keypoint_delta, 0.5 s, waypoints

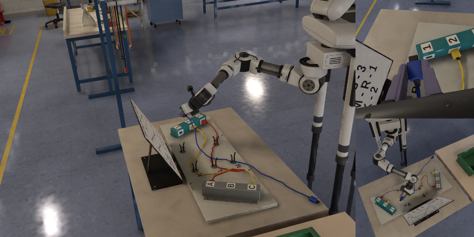R -37 867 1739, -46 66 59, 78 -2 62, 23. Base. Camera 1080, -4 46 89, 100 8 0

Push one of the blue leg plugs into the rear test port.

R448657488519494521484495492 B500500500
